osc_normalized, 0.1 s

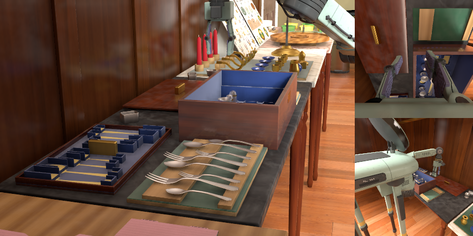R 655 79 956, -1 1 -100, -100 0 1, 55. Base. Camera 267 1643 1197, 31 -91 -28, -95 -32 -2

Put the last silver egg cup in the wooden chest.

[0.058, -0.168, 0.000, 0.000, 0.000, 0.000, 0.08, 0.000, 0.000, 0.000]
